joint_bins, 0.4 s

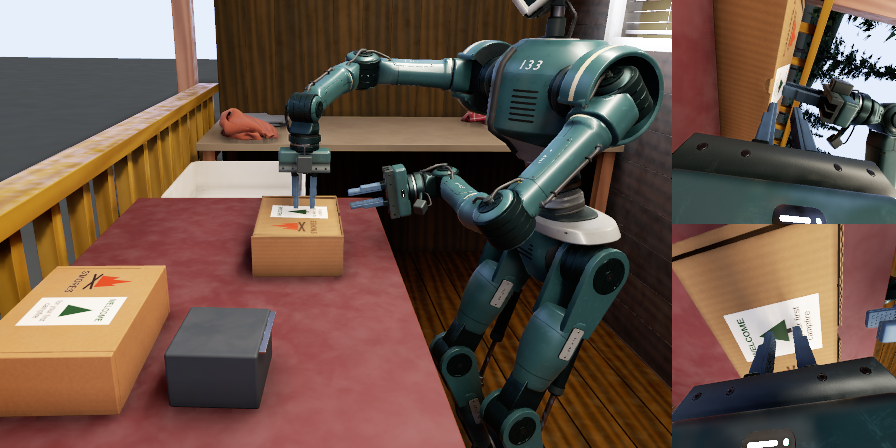R joints 94 20 -105 73 97 -77 -25, 551 -103 109, 2 0 -100, -97 24 -1, 25. L joints 51 11 -97 110 -31 -87 0, 441 -77 117, 96 -24 -18, 17 -4 98, 20. Torso joints 446. Base. Camera 833 1062 476, -28 -90 -33, -96 29 1

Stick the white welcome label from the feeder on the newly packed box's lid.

123 128 126 129 125 133 130 57 128 128 128 128 128 128 128 47 128 128 128 128
